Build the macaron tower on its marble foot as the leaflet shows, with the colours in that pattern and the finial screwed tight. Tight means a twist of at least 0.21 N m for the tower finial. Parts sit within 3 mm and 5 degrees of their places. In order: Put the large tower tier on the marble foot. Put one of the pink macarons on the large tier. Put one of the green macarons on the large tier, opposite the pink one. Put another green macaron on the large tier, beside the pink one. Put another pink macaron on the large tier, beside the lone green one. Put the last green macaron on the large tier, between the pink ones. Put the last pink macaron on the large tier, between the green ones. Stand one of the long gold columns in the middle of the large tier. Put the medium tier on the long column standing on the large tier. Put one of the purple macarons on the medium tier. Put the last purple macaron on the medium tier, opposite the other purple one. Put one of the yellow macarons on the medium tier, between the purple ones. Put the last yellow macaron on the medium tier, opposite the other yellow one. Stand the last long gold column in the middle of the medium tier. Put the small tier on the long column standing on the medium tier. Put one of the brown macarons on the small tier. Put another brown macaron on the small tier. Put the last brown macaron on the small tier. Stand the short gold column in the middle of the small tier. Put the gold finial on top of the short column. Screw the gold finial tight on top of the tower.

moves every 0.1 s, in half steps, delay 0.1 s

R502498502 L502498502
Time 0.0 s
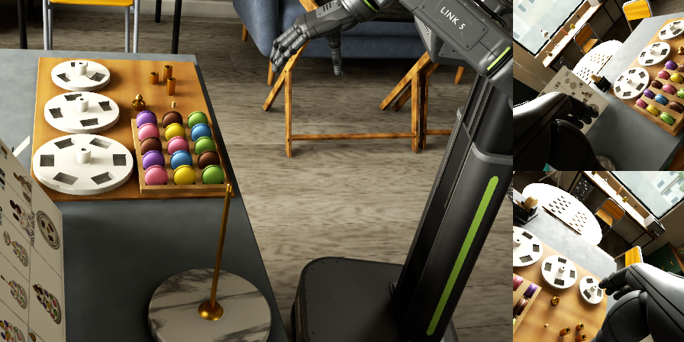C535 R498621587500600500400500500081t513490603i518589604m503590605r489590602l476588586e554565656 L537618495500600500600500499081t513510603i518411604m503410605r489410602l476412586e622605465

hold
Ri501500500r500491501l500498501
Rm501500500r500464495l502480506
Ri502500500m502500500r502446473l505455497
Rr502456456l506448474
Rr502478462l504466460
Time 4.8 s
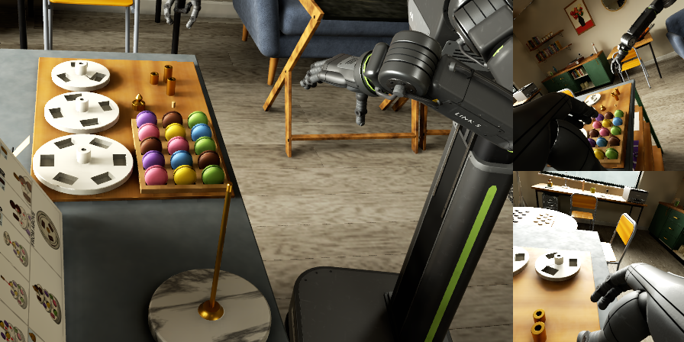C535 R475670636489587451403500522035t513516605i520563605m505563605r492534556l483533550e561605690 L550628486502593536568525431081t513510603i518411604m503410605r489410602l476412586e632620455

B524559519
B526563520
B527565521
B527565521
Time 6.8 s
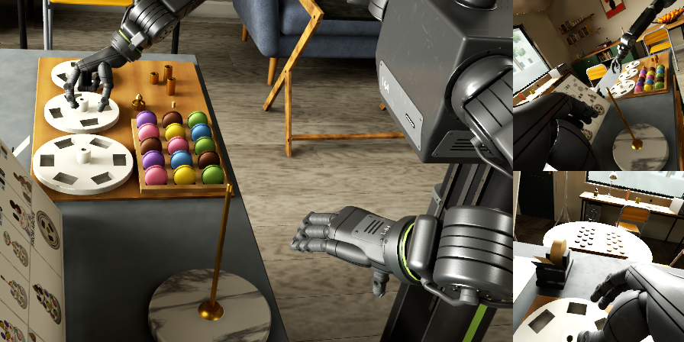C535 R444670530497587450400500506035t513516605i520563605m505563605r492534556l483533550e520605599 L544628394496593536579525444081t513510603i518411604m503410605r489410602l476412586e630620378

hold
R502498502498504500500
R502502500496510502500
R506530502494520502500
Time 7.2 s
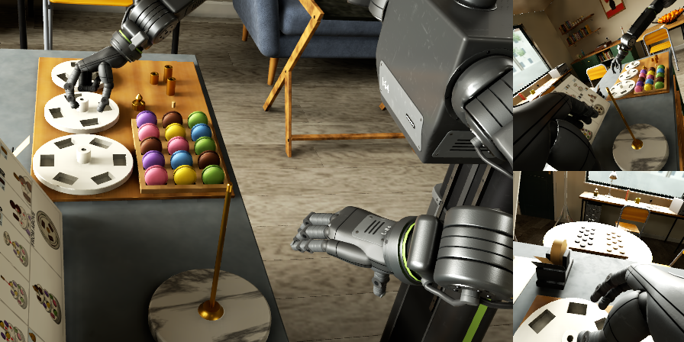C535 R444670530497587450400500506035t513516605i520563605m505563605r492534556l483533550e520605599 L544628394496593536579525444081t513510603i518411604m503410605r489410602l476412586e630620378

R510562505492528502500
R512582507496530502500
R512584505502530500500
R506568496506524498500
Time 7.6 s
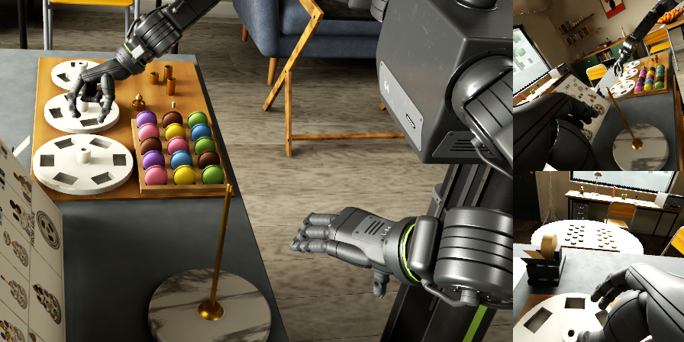C535 R444677530490585448402500518035t513516605i520563605m505563605r492534556l483533550e520612599 L544628394496593536579525444081t513510603i518411604m503410605r489410602l476412586e630620378

R503550488506518498500
R501528488502512500500
hold
R502504498
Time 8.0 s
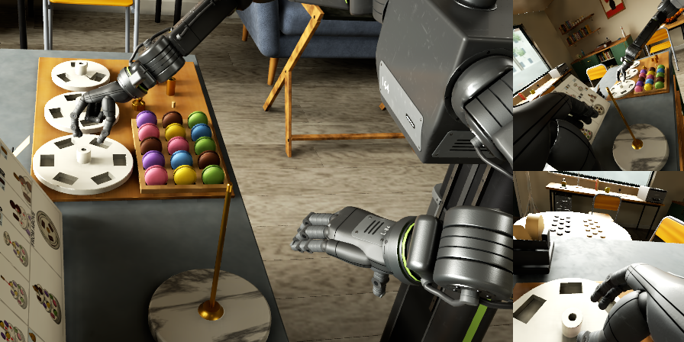C535 R445687529485587452404500529035t513516605i520563605m505563605r492534556l483533550e519619596 L544628394496593536579525444081t513510603i518411604m503410605r489410602l476412586e630620378

hold
hold
hold
R501510490502500500500
R499520480502500498500e483504475
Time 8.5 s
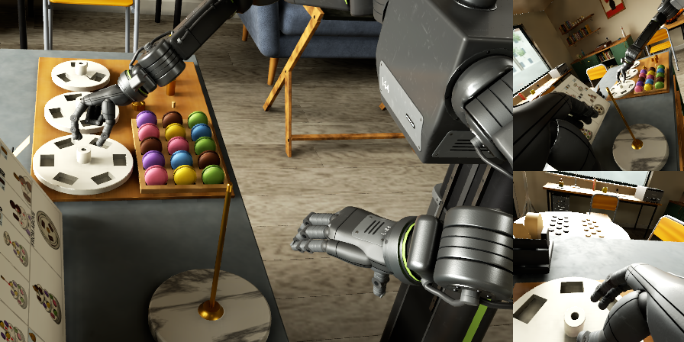C535 R445687528484586452405500531035t513516605i520563605m505563605r492534556l483533550e519619595 L544628394496593536579525444081t513510603i518411604m503410605r489410602l476412586e630620378

R496528472
R496526472
R497518482
hold
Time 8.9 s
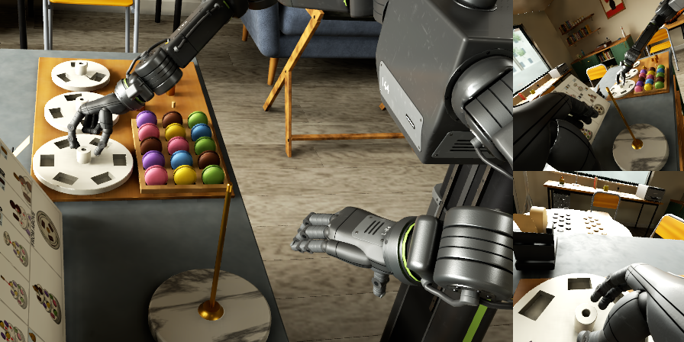C535 R444691525485587453405500530035t513516605i520563605m505563605r492534556l483533550e517621591 L544628394496593536579525444081t513510603i518411604m503410605r489410602l476412586e630620378

hold
hold
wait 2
Rt500506500i500495500m500495500
hold
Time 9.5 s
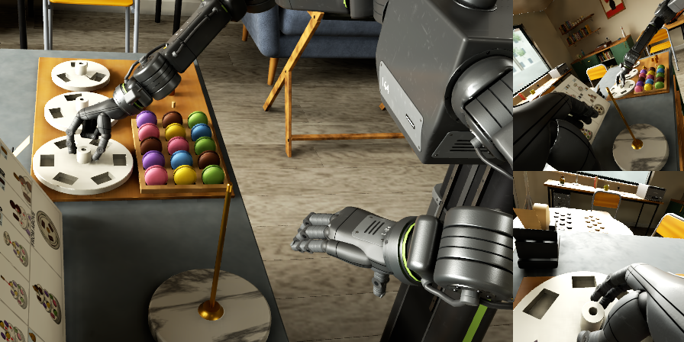C535 R444692523485587453405500531035t513516605i520563605m505563605r492534556l483533550e516622590 L544628394496593536579525444081t513510603i518411604m503410605r489410602l476412586e630620378

Rt500506500i500495500m500495500
Rt500505500i500495500m500495500
Rt500504500i500495500m500495500
Rt500504500i500494500m500495500
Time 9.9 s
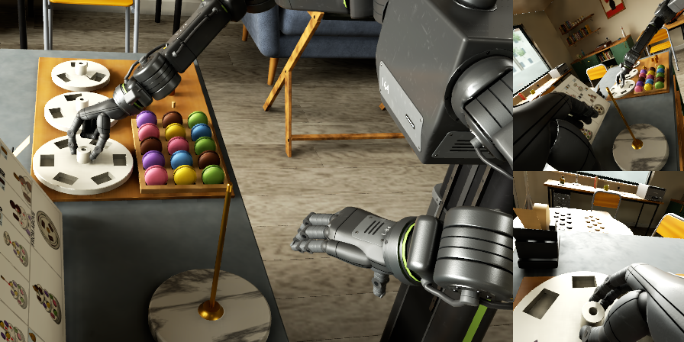C535 R444692523485587453405500531023t513522605i520558605m505557605r492534556l483533550e516622590 L544628394496593536579525444081t513510603i518411604m503410605r489410602l476412586e630620378

Rt500503499i500498499m500498499
Rt500509497i499496498m500496498r500500498l500500499
Rt501515495i499494498m500494497l500500498
Rt501515495i499493498r500500497
R502490500i499492498m500493497l500500498
R500472502500500502500r500500498l500500498
R506446494500498504500r500500498
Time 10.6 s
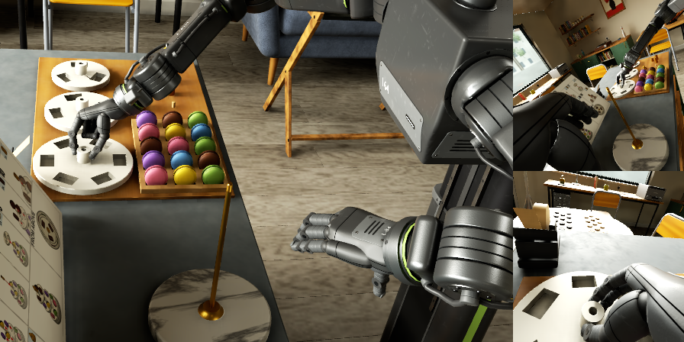C535 R444692523485587453405500531018t513524604i520556605m505555605r492534553l482533548e516622590 L544628394496593536579525444081t513510603i518411604m503410605r489410602l476412586e630620378

R517416483498496504500t502514496r500500498l501500498
R532396466498490504500e501454516
R545388447498484504500r500500498l500501498e497450510
R558392429500478506500e498452508
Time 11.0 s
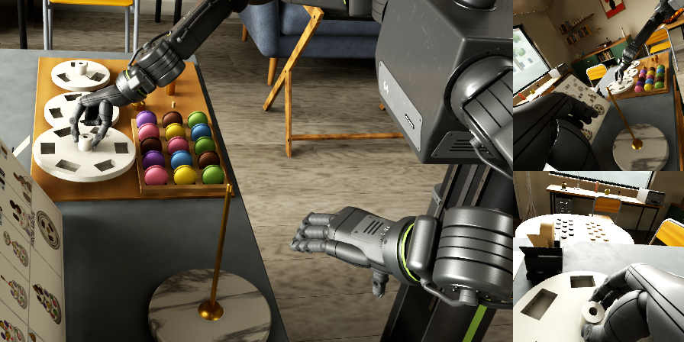C535 R445682521484586452404499529018t512524604i520555605m505555605r492534551l483533546e517617593 L544628394496593536579525444081t513510603i518411604m503410605r489410602l476412586e630620378

R565398420500476506500e492456498
R569402414498472506500r500501498l500501498
R571406410498470504500
R574410408498468502500
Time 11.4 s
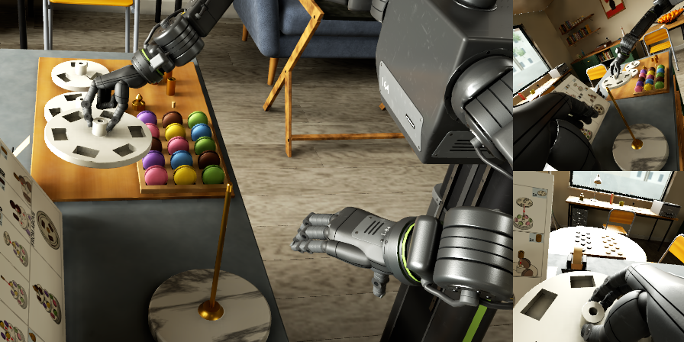C535 R455665509487586450402496517018t512524604i520555605m505555605r492534549l482534544e516610593 L544628394496593536579525444081t513510603i518411604m503410605r489410602l476412586e630620378

R576414406498468502500
R576416404498468502500t503514496r499501499e478458463
R576416404498468502500e477452455
R576418402500466502500
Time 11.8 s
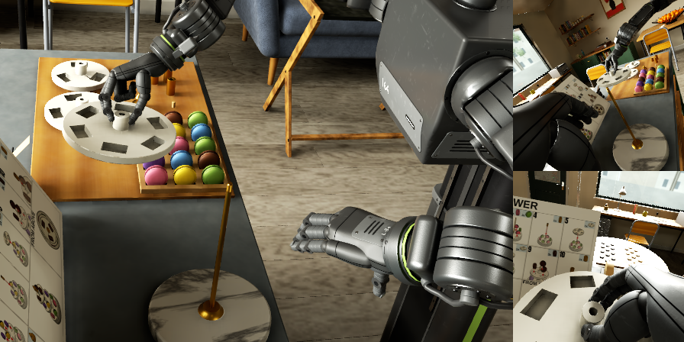C535 R466652494495585448400494500018t512524604i520555605m505555605r492535548l482535543e513605589 L544628394496593536579525444081t513510603i518411604m503410605r489410602l476412586e630620378

R578422402500466500500
R578422402500464500500
R578426402500464498500e478456431
R578428400500464498500e480452425
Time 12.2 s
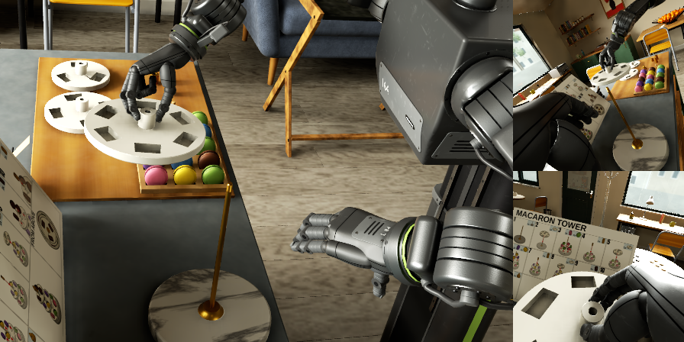C535 R479639478504585448402494482018t513524604i520555605m505555605r491535547l482535543e509597580 L544628394496593536579525444081t513510603i518411604m503410605r489410602l476412586e630620378

R578428398500464498500e483454421
R578432396500464498500e487454415
R578434394500462498500e491456409
R578442394502462498500
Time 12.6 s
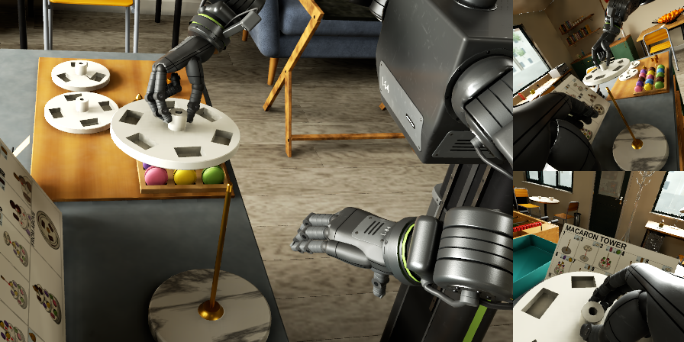C535 R491628461515586451407495463018t513524604i520555605m505555605r491535547l482535543e507590568 L544628394496593536579525444081t513510603i518411604m503410605r489410602l476412586e630620378

R578450392504460496500
R574470400504460496500
R565494414504464496500
R548518439502472496500
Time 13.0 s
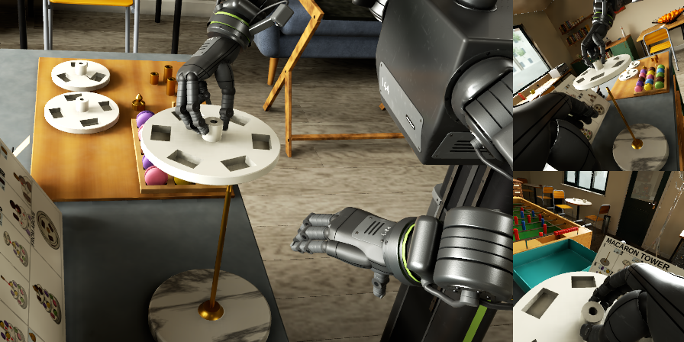C535 R504620444527586457417498444018t513524604i520555605m506555605r491535547l482535543e506584552 L544628394496593536579525444081t513510603i518411604m503410605r489410602l476412586e630620378

R528532466500482498500e498516460
R513532487e497516480
hold
hold
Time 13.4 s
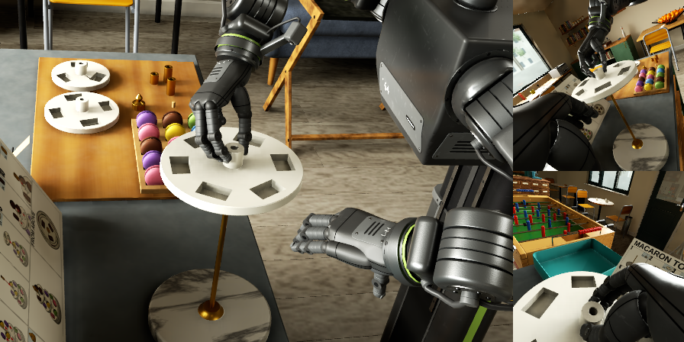C535 R510624436533587462425500434018t513524604i520555605m506555605r491535547l482535543e506586544 L544628394496593536579525444081t513510603i518411604m503410605r489410602l476412586e630620378

hold
hold
hold
hold
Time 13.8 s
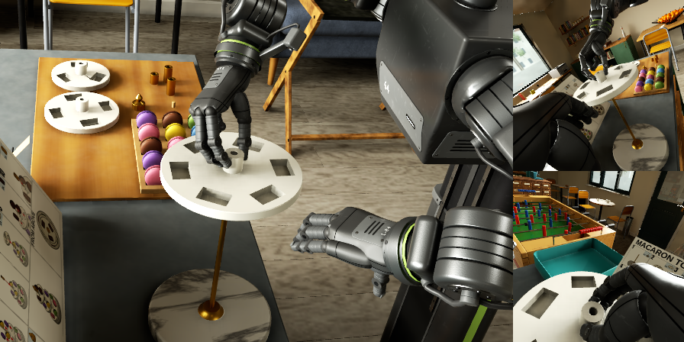C535 R510626436533586462425500433018t513524604i520555605m506555605r491535547l482535543e505587544 L544628394496593536579525444081t513510603i518411604m503410605r489410602l476412586e630620378

hold
hold
R502498506
hold
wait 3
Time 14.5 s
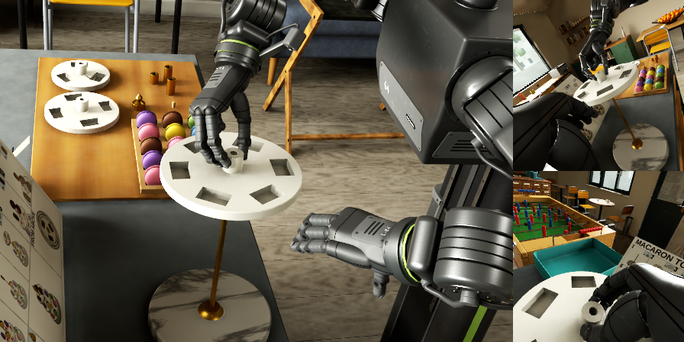C535 R510626436533586462425500433018t513524604i520555605m506555605r491535547l482535543e505587544 L544628394496593536579525444081t513510603i518411604m503410605r489410602l476412586e630620378

R502498504502500502500
R502502502504500504500
R502506502504500506500
R502510502
R502510502
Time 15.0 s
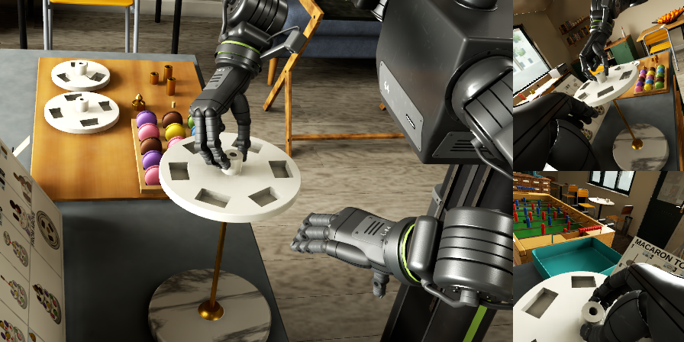C535 R510627436531588464425499433018t513524604i520555605m506555605r491535547l482535543e505587544 L544628394496593536579525444081t513510603i518411604m503410605r489410602l476412586e630620378

R502512504t501514496m499494498r500501500
R502512504
R502514504
R502514502
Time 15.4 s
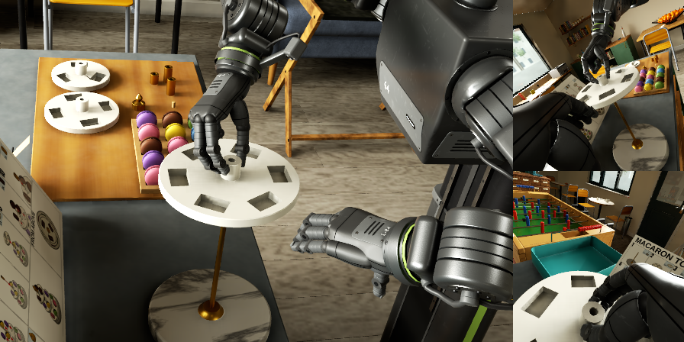C535 R510629436531588464425499433018t513524604i520555605m505555605r491536547l482535543e505588544 L544628394496593536579525444081t513510603i518411604m503410605r489410602l476412586e630620378

R502514502
R502510502
R502506504
hold
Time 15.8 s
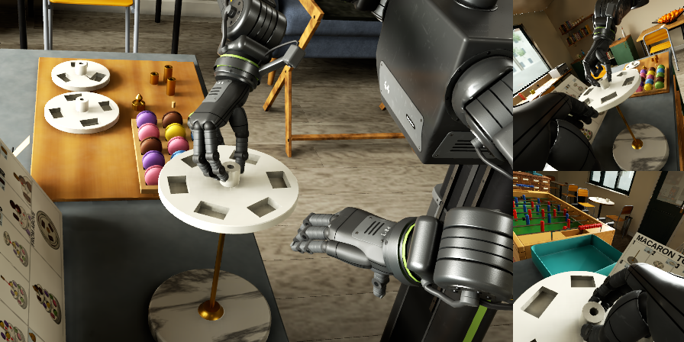C535 R510631436531588464425499433018t513524604i520555605m505554605r491536547l482535543e505589543 L544628394496593536579525444081t513510603i518411604m503410605r489410602l476412586e630620378

hold
hold
R502512504
R502530504
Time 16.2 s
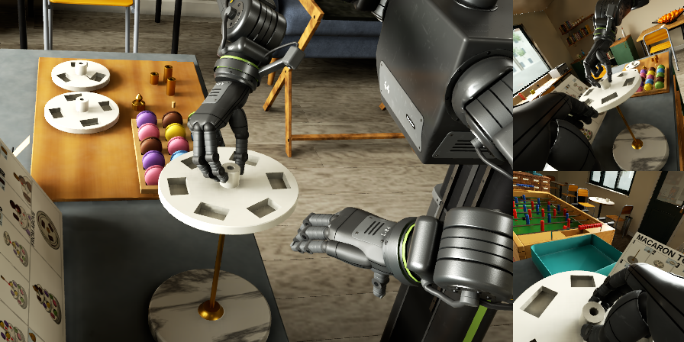C535 R510632436531588464425499433018t513524604i520555605m505554605r491536547l482535543e505590543 L544628394496593536579525444081t513510603i518411604m503410605r489410602l476412586e630620378

R502558504
R502580504e494546494
R500602504e494558492
R500614504500498500500e497564488
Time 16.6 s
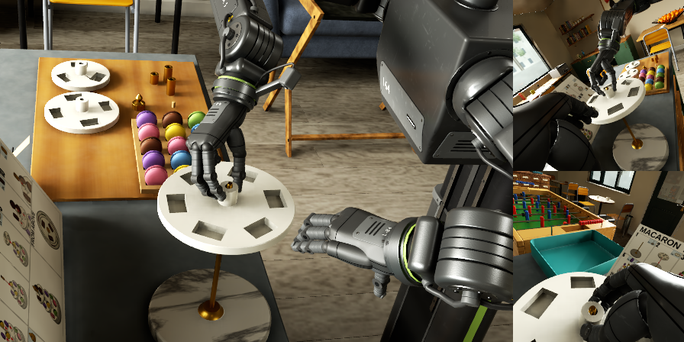C535 R510641436531588464425499433018t513524604i520555605m505554605r491536547l482535543e504594543 L544628394496593536579525444081t513510603i518411604m503410605r489410602l476412586e630620378

R500624504
R502626504
R502624504
R502620504e509582488
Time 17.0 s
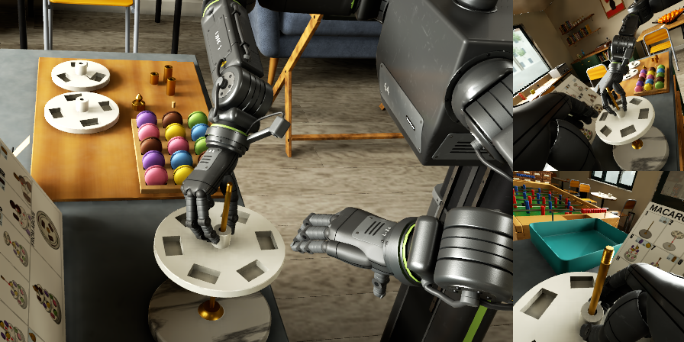C535 R510661436531588464426499433018t513524604i520555605m505554605r491536547l482535543e504606542 L544628394496593536579525444081t513510603i518411604m503410605r489410602l476412586e630620378

R502610504e511572489
R502596504
R502578504t500515496
R500562504
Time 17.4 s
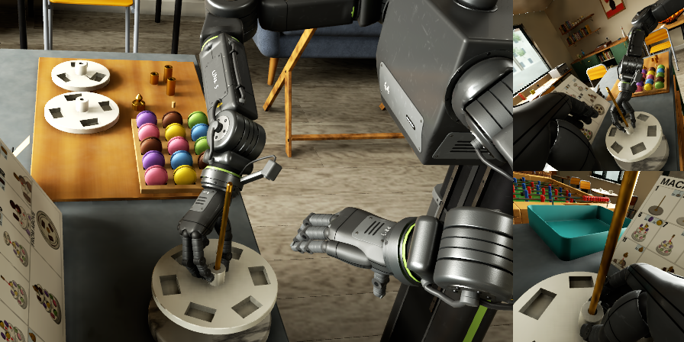C535 R510678436531588464426499433018t513524604i520555605m504554605r491536547l482535543e505618540 L544628394496593536579525444081t513510603i518411604m503410605r489410602l476412586e630620378

R500544504
R500528504
R502514504
hold
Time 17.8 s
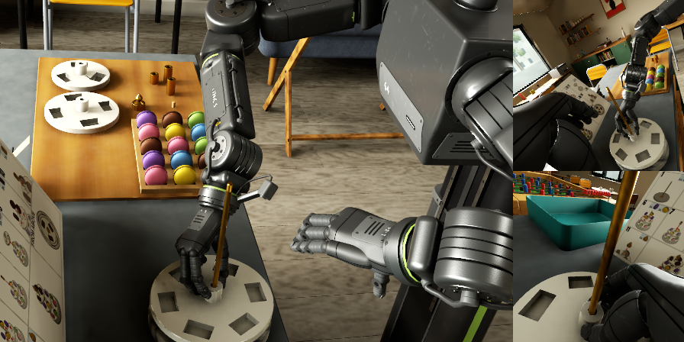C535 R510686436531588464426499433018t513524604i520555605m504554605r491536547l482535543e507624540 L544628394496593536579525444081t513510603i518411604m503410605r489410602l476412586e630620378

hold
hold
R500498502t500511497i499494498m501496499
Rt500504499i500498499m500499499
Rt500499500i500501500m500501500
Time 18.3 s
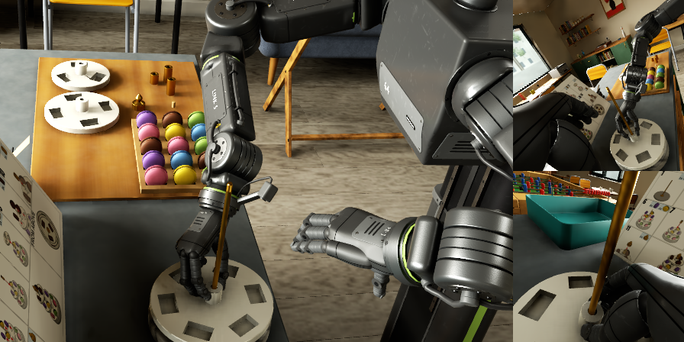C535 R510686436531588464426499433018t513524604i520555605m505554605r491536547l482535543e507625540 L544628394496593536579525444081t513510603i518411604m503410605r489410602l476412586e630620378

Rt500499500i500501500m499501500
R500496506t500498500i500502500m500502500
R498492508t500498500i500502500m500503500
R489478517t500494500i500505500m500506500r500499501l500499501
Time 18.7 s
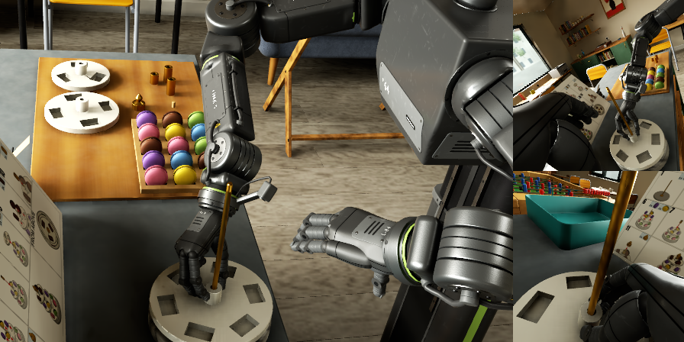C535 R509686436531588464426499433022t512522605i520557605m504555605r491536547l482535543e507625540 L544628394496593536579525444081t513510603i518411604m503410605r489410602l476412586e630620378

R480464529t500491500i500508500m500509500r500499504
R470448540r500499503l500498504
R465442546m501505500r500498503e485440543
R467446542r500499504e488442537
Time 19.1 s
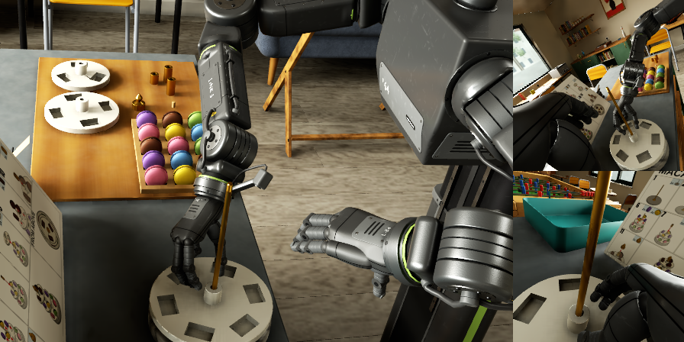C535 R507682440531588464426499433037t512515605i520565605m504564605r491535550l482534544e505621544 L544628394496593536579525444081t513510603i518411604m503410605r489410602l476412586e630620378

R476458535l501500504e491448523
R487474521e495470516
Rr500500502
R498494506l500500501
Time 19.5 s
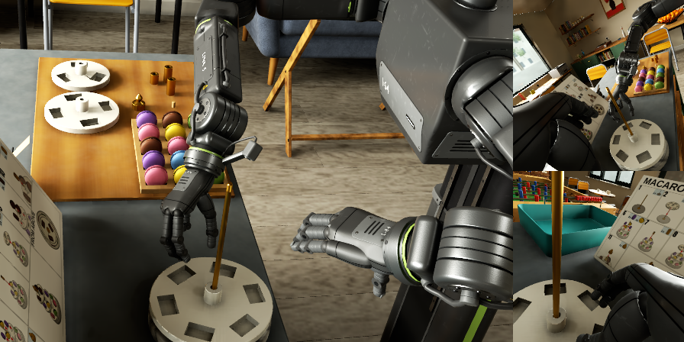C535 R502675445531588464426499433041t512513604i520566605m505566605r491534554l482533549e504613549 L544628394496593536579525444081t513510603i518411604m503410605r489410602l476412586e630620378

hold
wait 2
Ri499501500m500499500
Rt500495501i498507501m499492497
Rt500486501i496515501m499477482
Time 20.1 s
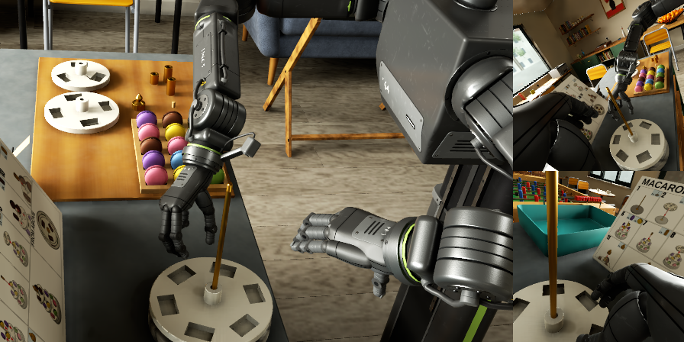C535 R501674446531588464426499433041t512513604i520566605m505566605r491534555l482533550e504613549 L544628394496593536579525444081t513510603i518411604m503410605r489410602l476412586e630620378

Rt500480499i495520499m500472466
Rt501482498i495516497m500481467
Rt500489498i496508498m501493475
Rm501498491
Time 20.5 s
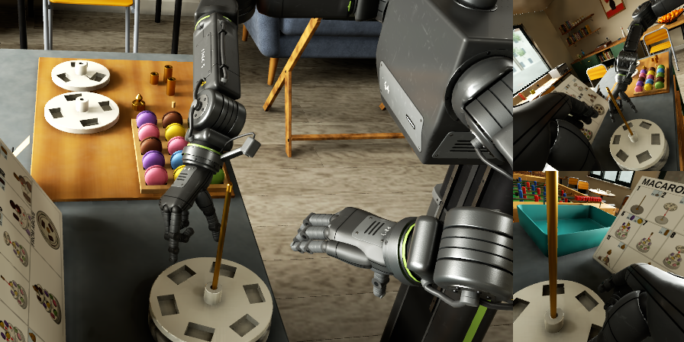C535 R501674446531588464426499433055t512495605i515587605m505537575r491534555l482533550e504613549 L544628394496593536579525444081t513510603i518411604m503410605r489410602l476412586e630620378

Ri499502499m500499495
Rm500500498
R500486508502492502500t500505501i499496501
R497464518508482506500t500511501i499490501
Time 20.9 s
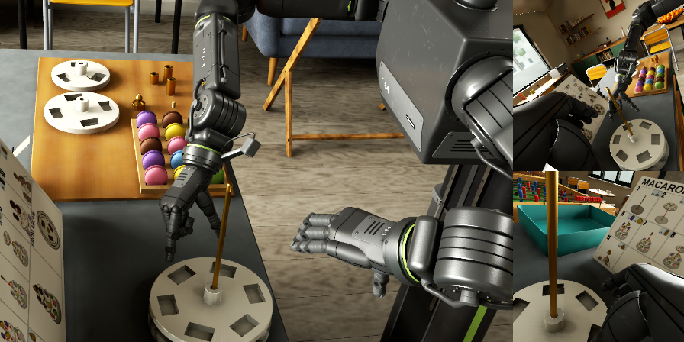C535 R501674446531588464426499433060t512490603i513589604m505536564r491534555l482533550e504613549 L544628394496593536579525444081t513510603i518411604m503410605r489410602l476412586e630620378

R491450546515466513500t500513501i500485501
R481450583521452519500t500512500i500486500
R471462617523442523500t500511500i500489500
R464478638521440525500t500504500i500496500m500500499
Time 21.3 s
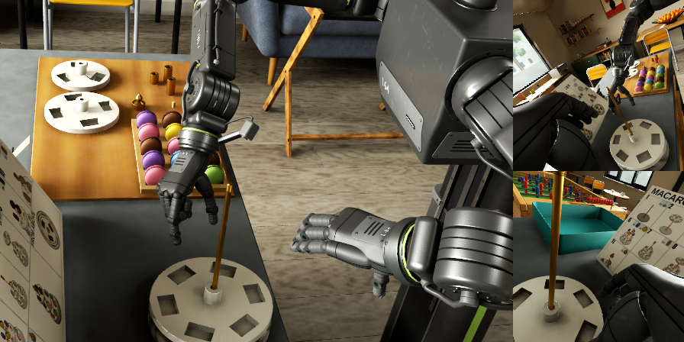C535 R500669452531592475437500422040t513503605i512574605m505536563r491534555l482533550e503601551 L544628394496593536579525444081t513510603i518411604m503410605r489410602l476412586e630620378

R461494648518440527500t501510500i501490500m500500498r500500499l500500499
R461506652516440527500t500499500i500499500m500500499r500500501l501500500
R461516652514440531500t500505500i500494500r500501500e525532614
R463522652510440533500t500499500i500503500m500500501r500500501l500500501e533540614
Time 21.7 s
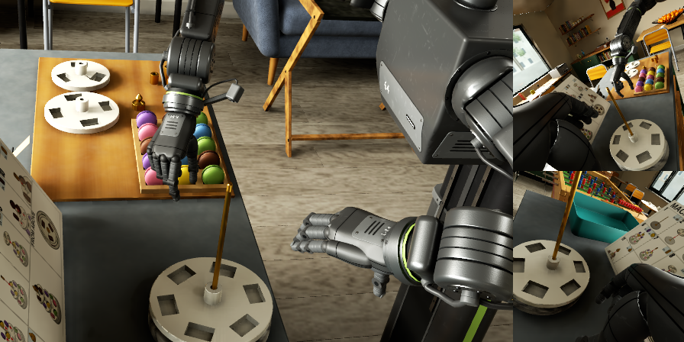C535 R493667474521598493464501407027t513511605i513565605m505537561r492534555l482533549e505596567 L544628394496593536579525444081t513510603i518411604m503410605r489410602l476412586e630620378

R461530650506440534500t500501500i500502500e540544609
R461538648502440536500e544548601
R462550636498442536500e547554589
R467558614496450532500e542550571
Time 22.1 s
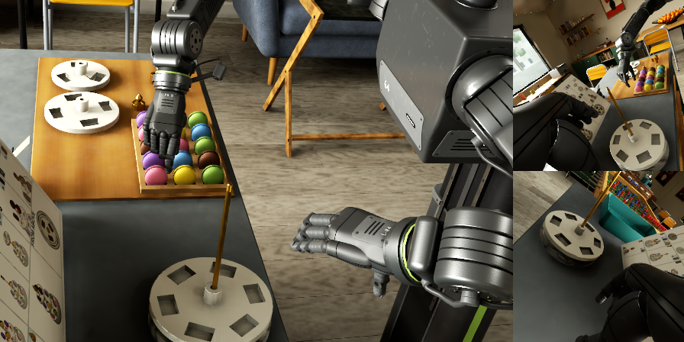C535 R486671498503600501496501400028t513511605i513567605m505536562r492534556l482533550e511602585 L544628394496593536579525444081t513510603i518411604m503410605r489410602l476412586e630620378

R477560583495462524500
R487556551497474516500
R494542528
hold
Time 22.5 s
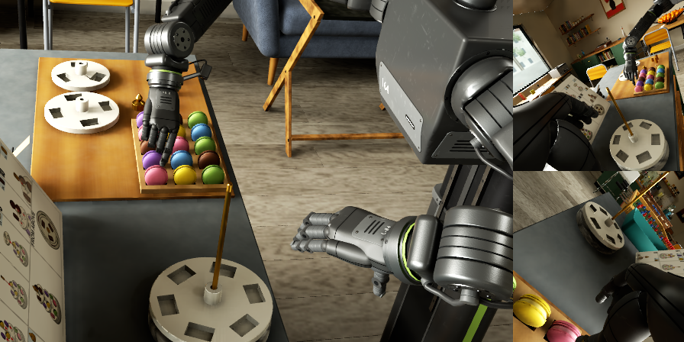C535 R481680513488599497520500402028t513511605i513568605m505537562r492534556l482533550e517610594 L544628394496593536579525444081t513510603i518411604m503410605r489410602l476412586e630620378

R500510506500498502500
R502502502
hold
hold
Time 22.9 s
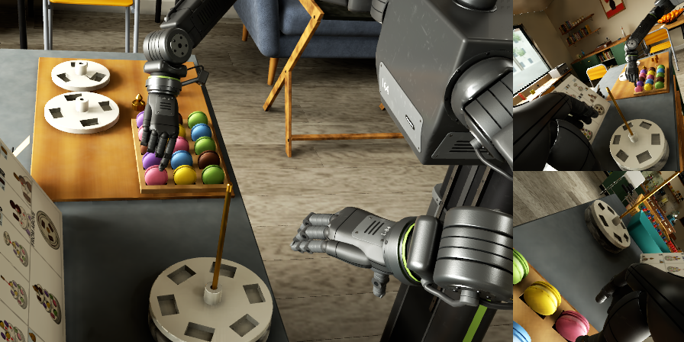C535 R481683514486599497523500403028t513511605i513568605m505537562r492534556l482533550e517612595 L544628394496593536579525444081t513510603i518411604m503410605r489410602l476412586e630620378

hold
hold
R502500500
R502500498
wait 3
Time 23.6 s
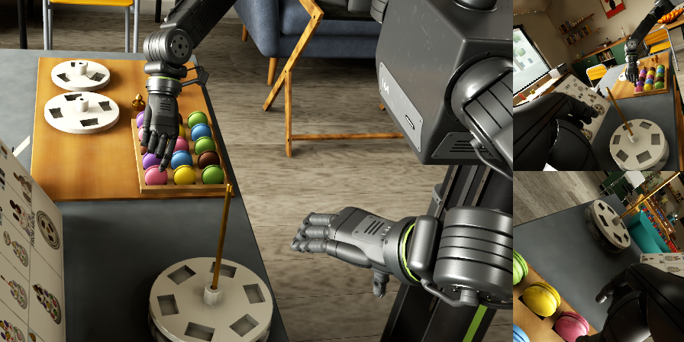C535 R481684514486599497522500403028t513511605i513568605m505537562r492534556l482533550e517612594 L544628394496593536579525444081t513510603i518411604m503410605r489410602l476412586e630620378

R498516506t500503500i500497500
R496532508t500505500i500495500
R496544506
R498542502t500502500i500498500
R500530500t500507499i500493499m500500499r500500499l501500499
